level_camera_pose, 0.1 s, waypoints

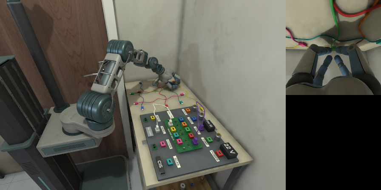R 211 520 908, 69 69 22, 25 -51 82, 18, tips 0 -20 157, 22 0 157, 0 17 155, -18 0 156. Base. Camera 562, -3 56 83, 100 5 0
R553630477569569522525449582018t500500500i500500500m500500500r500500500 B500500500

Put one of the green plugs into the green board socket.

R553629477568570522526449582015t500503499i496500498m500500501r499500500
